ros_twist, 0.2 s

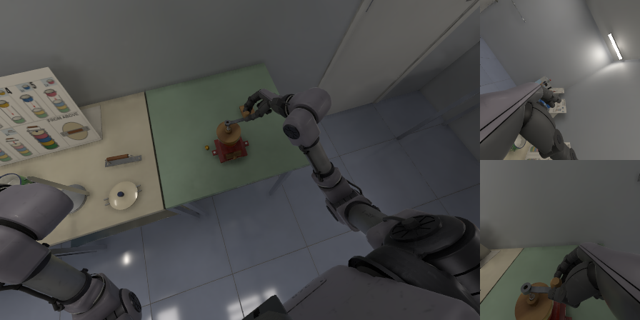R 507 -253 221, 24 63 -74, 91 -42 -6, 16, tips 17 30 126, 22 61 123, 5 60 122, -11 40 66, -27 37 60. L 586 379 452, 97 21 9, 20 -98 9, 96, tips 15 12 123, 26 -105 124, 5 -106 125, -16 -106 122, -40 -102 103. Base. Camera 207 -30 754, 31 -19 -93, -54 -84 0

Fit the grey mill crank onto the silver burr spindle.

right_twist: {linear: {x: 0.000, y: 0.000, z: -0.010}, angular: {x: -0.01, y: -0.02, z: 0.02}}
right_gripper: {position: 0.001}
right_thumb: {thumb_x: 0.000, thumb_y: 0.000, thumb_z: 0.000}
right_index: {index_x: 0.000, index_y: 0.000, index_z: 0.000}
right_middle: {middle_x: 0.000, middle_y: 0.000, middle_z: 0.000}
right_ring: {ring_x: 0.000, ring_y: 0.000, ring_z: 0.000}
right_little: {little_x: 0.000, little_y: 0.000, little_z: 0.000}
left_twist: {linear: {x: 0.000, y: 0.000, z: 0.000}, angular: {x: 0.00, y: 0.00, z: 0.00}}
left_gripper: {position: 0.096}
left_thumb: {thumb_x: 0.000, thumb_y: 0.000, thumb_z: 0.000}
left_index: {index_x: 0.000, index_y: 0.000, index_z: 0.000}
left_middle: {middle_x: 0.000, middle_y: 0.000, middle_z: 0.000}
left_ring: {ring_x: 0.000, ring_y: 0.000, ring_z: 0.000}
left_little: {little_x: 0.000, little_y: 0.000, little_z: 0.000}
cmd_vel: {linear: {x: 0.000, y: 0.000}, angular: {z: 0.00}}
